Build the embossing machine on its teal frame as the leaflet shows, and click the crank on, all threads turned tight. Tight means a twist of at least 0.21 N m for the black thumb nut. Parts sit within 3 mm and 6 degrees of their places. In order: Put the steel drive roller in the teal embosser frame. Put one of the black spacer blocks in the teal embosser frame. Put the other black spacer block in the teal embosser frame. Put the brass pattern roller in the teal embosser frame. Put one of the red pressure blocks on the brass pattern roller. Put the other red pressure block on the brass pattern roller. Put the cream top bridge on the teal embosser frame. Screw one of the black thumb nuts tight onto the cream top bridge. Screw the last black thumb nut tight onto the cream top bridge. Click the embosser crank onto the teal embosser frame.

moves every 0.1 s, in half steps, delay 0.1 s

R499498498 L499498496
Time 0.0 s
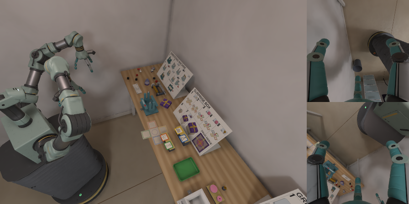C548 R396656384500600500427500568142t500418647i571541647m429541647e427624327 L367678502500600500573500432142t500582647i571459647m429459647e307642471

R499494498 L499494496
R499484498e501488504 L499484496e506488500
R497470497e501472504 L498468499e506472500
R497452497e501456504 L498450499e506456500
R497440497e497446503 L498438499e510446497
R499434498e494442502 L499434496e513444494
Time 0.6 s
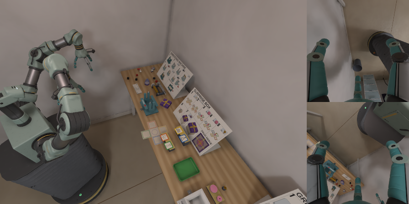C548 R396652384500600500427500568142t500418647i571541647m429541647e427620327 L367674502500600500573500432142t500582647i571459647m429459647e308638471

R499438498e497444503 L499438496e512446497
R499444498e501448504 L499444496e508450500
R499448498e503450503 L499448498e507452502
R499446498e501448504 L498446499e506450500
R498446499e501450504 L498446499e506450500
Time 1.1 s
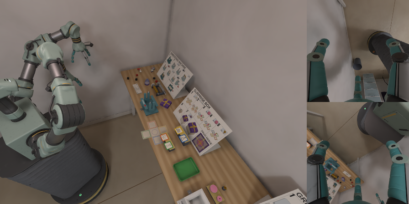C548 R396638384500600500427500568142t500418647i571541647m429541647e426606327 L367660502500600500573500432142t500582647i571459647m429459647e308623471

R497446497e501450504 L497446497e506450500
R497448497e503450503 L499448496e506452500
R499450496e503450503 L499448496e507452502
R499450498e505450503 L499450498e507452502
R499456498e510454505 L499456498e502456506
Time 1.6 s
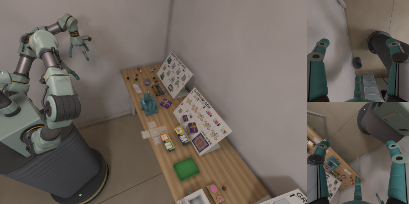C548 R396627384500600500427500568142t500418647i571541647m429541647e426595327 L367649502500600500573500432142t500582647i571459647m429459647e308612471

R499468498e510466505 L499468498e502468508
Le502484506
L497494497
hold
hold
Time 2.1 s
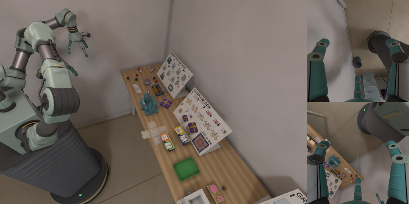C548 R397622384500600500427500568142t500418647i571541647m429541647e427590327 L367644502500600500573500432142t500582647i571459647m429459647e307608472

R497496497
hold
B501500500
B504499498
L499498498 B510498494
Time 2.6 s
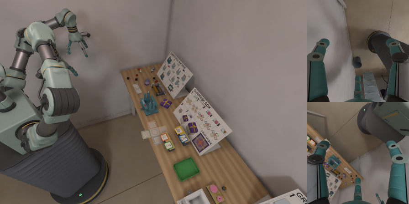C548 R396622384500600500427500568142t500418647i571541647m429541647e427590327 L367644502500600500573500432142t500582647i571459647m429459647e308608472

B517496490
B523495487
B529493484
B535492481
B540491478
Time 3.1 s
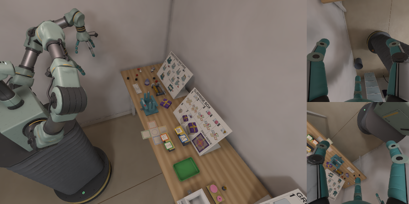C548 R408622388500600499430500572142t500418647i571541647m429541647e436590329 L385644507500600500570500429142t500582647i571459647m429459647e325608479

B544490476
B548489474
B552488472
B555487469
B557486468
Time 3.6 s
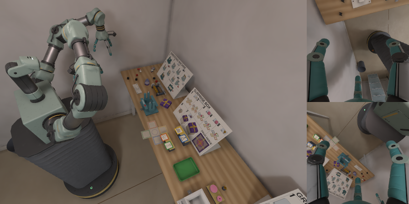C548 R432622393500600500437500578142t500418647i571541647m429541647e454590332 L420644514500600500563500422142t500582647i571459647m429459647e357608492

B558486467
B559486468
B560486467
B559486468
B558486468
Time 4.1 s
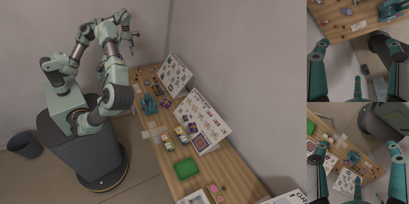C548 R461622397500600500447500585142t500418647i571541647m429541647e477590334 L463644518500600500554500416142t500582647i571459647m429459647e397608504

B555486469
B553487470
B550488472
B546490475
B541491477
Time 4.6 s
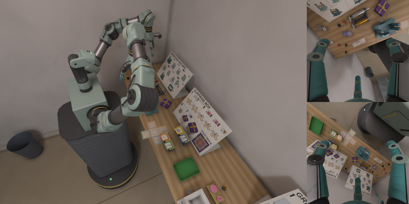C548 R488622396499600500455500590142t500418647i571541647m429541647e496590332 L502644517500600500545500411142t500582647i571459647m429459647e434607510

B536492480
B531493483
B526494486
B520496489
B513497493
